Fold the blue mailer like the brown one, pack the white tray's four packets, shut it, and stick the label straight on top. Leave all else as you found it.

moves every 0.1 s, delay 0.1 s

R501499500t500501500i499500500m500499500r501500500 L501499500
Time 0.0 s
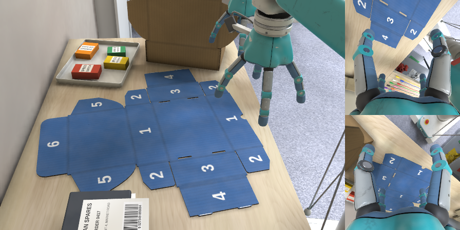C537 R542601464500600499489499401126t500427623i572500623m500572623r428500623e580559526 L537588383500600500510500599126t500573623i573500623m500427623r427500623e570547321

R511497501500495500500t500509500i491500500m500491500r509500500
R526495504500488500500t500512500i488500500m500488500r512500500
R535493506500483500500t500511500i489500500m500489500r511500500
R537492505500482500500t500508499i490500499m500490499r510500499
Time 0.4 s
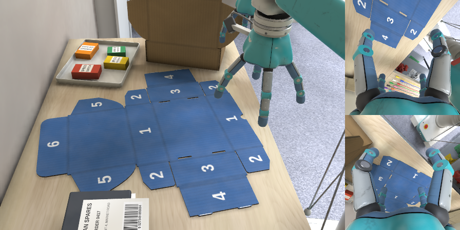C537 R551599466500600499505499400109t500439624i561500624m500561624r439500624e582559531 L537588384500600500510500599126t500573623i573500623m500427623r427500623e570547321

R537493505500482500500t500506500i490500500m500490500r511500500
R536494506501482500500t500505500i489500500m500489500r511500500
R533494509501483499500t500505500i488500500m500488500r512500500 L501498500
R529495512500485499500t500507500i489500500m500489500r511500500
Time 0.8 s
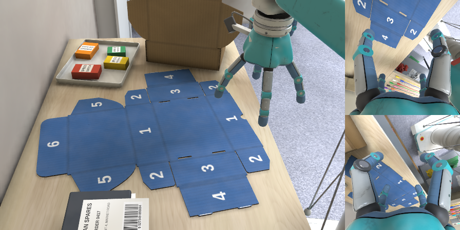C537 R566597469500600500531500405090t500446623i549500623m500549623r451500623e587558537 L537588383500600500511500599126t500573623i573500623m500427623r427500623e570547321

R523496516500487499500t500508500i489500500m500489500r511500500e515498518
R518497520500489500500t500508500i488500500m500488500r512500500
R513499524500491500500t500508500i489500500m500489500r511500500
R508501528500492499500t500509500i495500500m500495500r505500500
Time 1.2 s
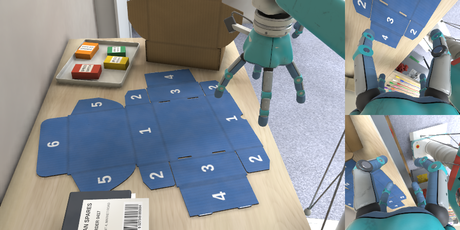C537 R574596477500600500547500412068t500455623i536500624m500536624r464500624e595558546 L537588383500600500511500599126t500573623i573500623m500427623r427500623e570547321

R502502534500494499500t500512500i496500500m500496500r504500500
R496503538500496500500t500501499i496500499m500497499r503500499
R491504541t500509498i483500495m500483495r516500495
R487505544t500505500i499500500m500499500r501500500
